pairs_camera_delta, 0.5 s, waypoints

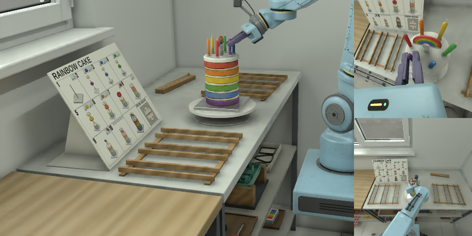R 169 -238 1684, -83 54 12, -6 -31 95, 8. Base. Camera 570, -5 -95 -31

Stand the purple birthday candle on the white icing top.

position x=+2 y=+1 z=+1 grip=+7 | base forward=+0 left=+0 turn_left=+0.0
